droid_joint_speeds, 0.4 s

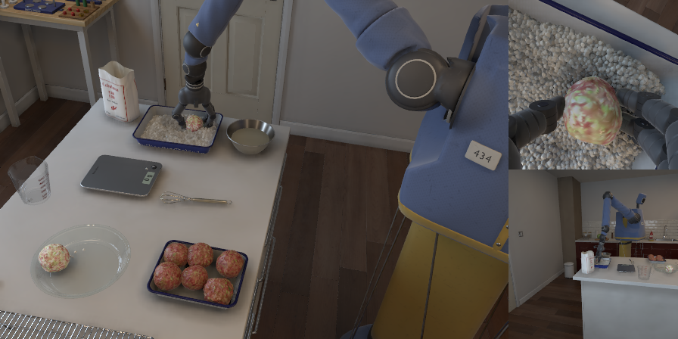R joints 26 124 -101 102 -24 9 -60, -28 -984 941, -14 -14 -98, -72 70 0, 52, tips 0 -39 176, 15 34 178, -15 36 178. Torso joints 806. Base. Camera 1088 -61 1890, -67 -40 -62, -55 83 6

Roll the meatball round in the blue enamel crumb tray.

[0.45, -0.09, -0.52, -0.62, 0.51, 1.44, -0.28, 0.76, 0.000, 0.000, 0.000, 0.000, 0.000, 0.000, 0.000, 0.000, 0.000, 0.000, 0.000, 0.000, 0.000]
